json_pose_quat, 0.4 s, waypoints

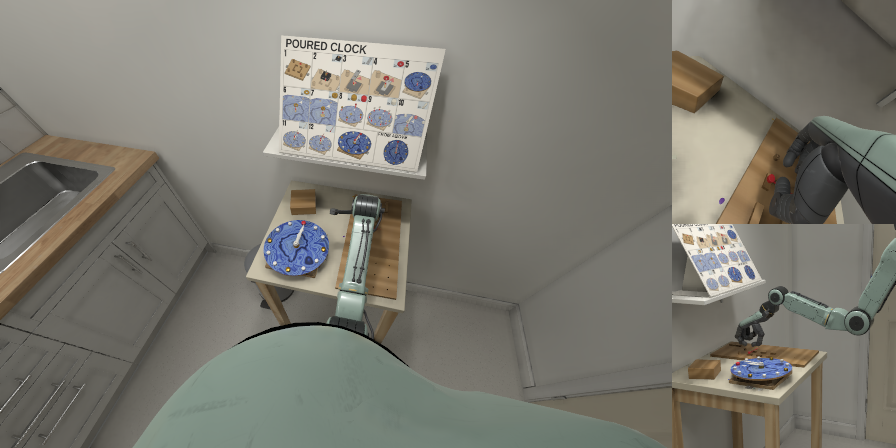R 649 -292 48, 3 -2 -100, 86 -51 4, 8, tips 22 37 128, 24 76 131, 8 52 89, -13 48 80. Base. Head -17 53. Camera 101 -22 822, 58 -18 -80, -30 -96 0
{"arm": {"position": [0.649, -0.292, 0.048], "rotation": [0.015, 0.870, 0.493, 0.010], "gripper": 0.008, "thumb": [0.022, 0.037, 0.128], "index": [0.024, 0.076, 0.131], "middle": [0.008, 0.052, 0.089], "ring": [-0.013, 0.048, 0.080]}, "base": [0.000, 0.000, 0.000], "head": [-0.300, 0.920]}

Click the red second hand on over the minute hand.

{"arm": {"position": [0.653, -0.287, 0.018], "middle": [0.008, 0.053, 0.089], "ring": [-0.013, 0.048, 0.079]}, "head": [-0.298, 0.920]}
